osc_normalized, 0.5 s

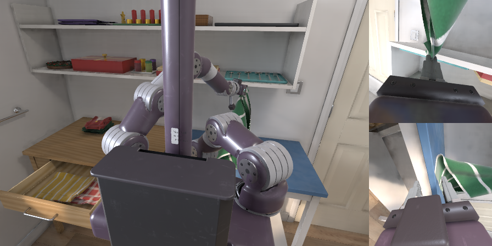R 454 -19 802, 97 3 -25, 25 0 97, 55. L 683 -155 1258, 88 -43 -21, 44 90 0, 3. Base. Camera -392 -88 1537, 88 20 -42, 23 -97 1

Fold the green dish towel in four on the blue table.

[0.208, -0.023, 0.008, -0.016, 0.408, 0.005, -0.60, -0.019, 0.024, -0.030, 0.000, 0.000, 0.000, 1.00, 0.000, 0.000, 0.000]
